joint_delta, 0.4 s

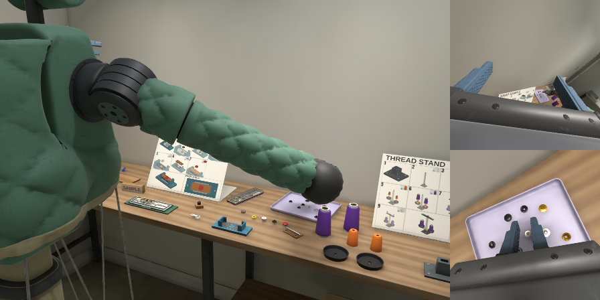R joints 39 56 -54 86 34 -56 -122, 872 -559 67, 54 -22 -81, -38 -93 0, 21. L joints 38 79 -19 111 -58 33 -12, 759 456 679, 71 -69 -13, -63 -71 33, 110. Torso joints 824. Base. Camera -615 -808 711, 87 39 -29, 41 -91 -1

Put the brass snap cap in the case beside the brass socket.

R509487502420515542472500 L499501501500501500500500 B500500500
